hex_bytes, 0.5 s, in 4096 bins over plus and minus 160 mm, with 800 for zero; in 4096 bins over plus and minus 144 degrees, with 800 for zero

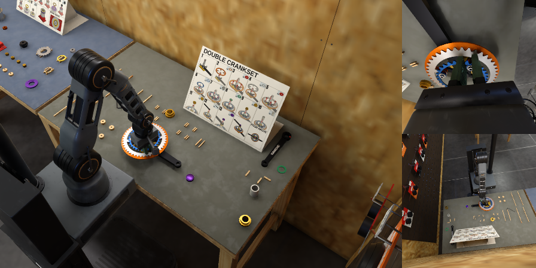R -217 1201 902, 0 100 0, -75 0 -66, 14. Base. Camera 1273, 0 78 63, 100 0 0

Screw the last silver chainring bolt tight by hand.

7E28568018007FE987FEC800800800
